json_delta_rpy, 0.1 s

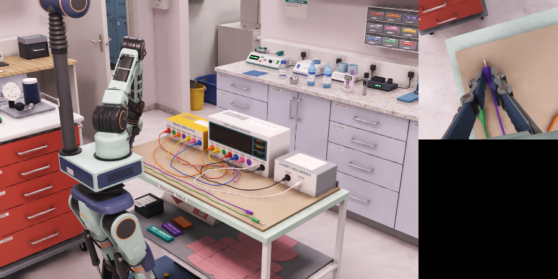R 370 416 35, 0 35 -94, 100 0 0, 12. Base. Camera -983 -1633 1036, 64 68 -36, 73 -69 0

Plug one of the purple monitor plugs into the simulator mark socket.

{"arm": {"position": {"x": 1.5, "y": -1.4, "z": 11.0}, "rotation": {"roll": 0.0, "pitch": -0.1, "yaw": -1.0}, "grip": 0.00}}
